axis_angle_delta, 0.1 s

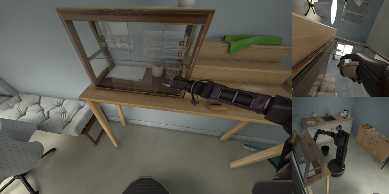R 603 -153 1099, 89 16 -42, -6 97 24, 0, tips 27 65 79, 25 93 102, 5 34 54, -8 32 50, -19 32 45. Base. Head 0 45. Camera 133 -3 1449, 71 0 -71, 0 -100 0

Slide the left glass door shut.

position: 0.8 0.1 0.1; rotation: -0.22 0.22 -0.95 0.1; thumb: 0.0 0.0 0.0; index: 0.0 0.1 0.0; middle: 0.0 0.0 0.0; ring: 0.0 0.0 0.0; little: 0.0 0.0 0.0
base: 0.0 0.0 0.0
